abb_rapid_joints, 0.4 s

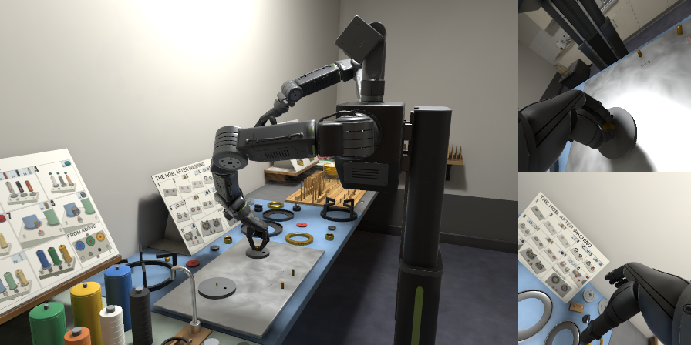R joints -9 131 9 121 96 -39 49, 480 -306 368, 0 0 -100, 100 0 0, 81, tips 13 -10 103, 18 89 104, 3 89 105, -11 90 102, -24 88 86. L joints 87 11 -130 80 -42 59 62, 391 29 37, 0 0 -100, 94 35 0, 7, tips 14 -28 104, 20 -48 105, 4 -48 105, -8 -35 47, -18 -34 43. Torso joints 780. Base. Camera -53 1158 555, 35 -91 -21, -93 -36 0
T_ROB_R: MoveAbsJ [-8.7,130.7,8.8,121.3,95.7,-39.4,48.9], vmax, fine, tool0;
T_ROB_R: g_MoveTo 80.6;
T_ROB_R: Set_thumb [12.5,-10.3,103.3];
T_ROB_R: Set_index [17.7,89.0,104.3];
T_ROB_R: Set_middle [3.3,89.5,105.3];
T_ROB_R: Set_ring [-10.6,89.9,102.2];
T_ROB_R: Set_little [-23.7,87.8,85.8];
T_ROB_L: MoveAbsJ [86.6,11.2,-130.0,80.0,-41.6,59.0,62.1], vmax, fine, tool0;
T_ROB_L: g_MoveTo 7.1;
T_ROB_L: Set_thumb [13.6,-28.4,104.0];
T_ROB_L: Set_index [20.1,-47.9,105.0];
T_ROB_L: Set_middle [4.2,-48.3,104.5];
T_ROB_L: Set_ring [-8.1,-35.3,47.4];
T_ROB_L: Set_little [-18.1,-34.4,43.1];
Set_torso [779.7];
Set_base [0.0,0.0,0.0];

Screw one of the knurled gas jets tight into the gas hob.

T_ROB_L: MoveAbsJ [85.4,16.6,-127.3,84.4,-43.8,52.0,72.8], vmax, fine, tool0;
T_ROB_L: g_MoveTo 12.8;
T_ROB_L: Set_thumb [13.9,-24.7,104.5];
T_ROB_L: Set_index [20.2,-50.1,105.3];
T_ROB_L: Set_middle [4.2,-51.3,104.7];
T_ROB_L: Set_ring [-8.4,-34.8,47.9];
T_ROB_L: Set_little [-17.6,-34.0,43.4];
Set_base [0.0,0.1,0.0];
